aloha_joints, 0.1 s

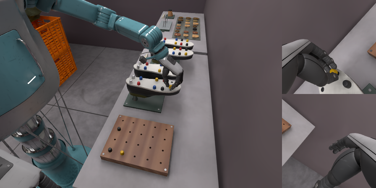R joints 29 34 -29 137 24 -107 46, 407 -196 240, 0 0 -100, 100 0 0, 96, tips 15 -12 123, 21 106 124, 4 106 125. L joints 45 50 -48 88 43 -56 30, 560 334 133, 0 0 -100, -100 5 0, 7, tips 15 -33 125, 24 -55 125, 6 -56 126. Torso joints 401. Base. Camera 627 -218 586, -26 68 -68, 94 34 -1
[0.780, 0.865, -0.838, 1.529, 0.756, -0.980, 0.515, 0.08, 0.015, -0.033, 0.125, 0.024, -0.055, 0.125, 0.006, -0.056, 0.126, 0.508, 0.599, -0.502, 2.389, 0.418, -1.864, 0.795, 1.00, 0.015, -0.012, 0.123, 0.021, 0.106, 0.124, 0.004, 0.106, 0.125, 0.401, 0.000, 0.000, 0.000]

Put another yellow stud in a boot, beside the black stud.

[0.771, 0.857, -0.841, 1.510, 0.748, -0.960, 0.510, 0.00, 0.015, -0.041, 0.123, 0.023, -0.052, 0.124, 0.006, -0.052, 0.124, 0.508, 0.599, -0.502, 2.389, 0.418, -1.864, 0.795, 1.00, 0.015, -0.012, 0.123, 0.021, 0.106, 0.124, 0.004, 0.106, 0.125, 0.401, 0.000, 0.000, 0.000]
